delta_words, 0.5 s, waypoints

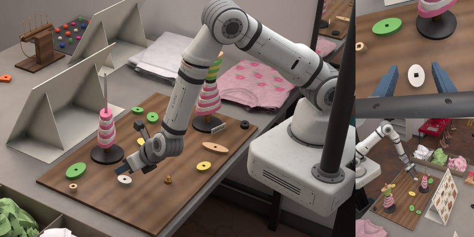R -110 1065 1444, -54 70 46, 65 1 76, 56. Camera 1144, 2 52 85, 100 -4 0

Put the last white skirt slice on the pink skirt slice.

R left 5 down 44 away 5 ccw 2
